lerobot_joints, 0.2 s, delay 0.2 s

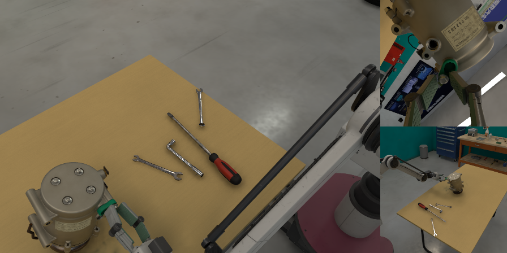R joints 8 68 131 -98 86 134, 830 -361 926, -7 -99 14, 74 5 67, 22. Torso joints 222. Camera 940 -17 1580, -45 -48 -76, -74 68 1
{"j1.pos": 8.0, "j2.pos": 68.0, "j3.pos": 131.3, "j4.pos": -98.1, "j5.pos": 85.8, "j6.pos": 133.5, "grip.pos": 18, "t1.pos": 221.9}

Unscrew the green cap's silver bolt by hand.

{"j1.pos": 8.0, "j2.pos": 67.9, "j3.pos": 131.3, "j4.pos": -97.8, "j5.pos": 85.8, "j6.pos": 168.9, "grip.pos": 18, "t1.pos": 221.9}
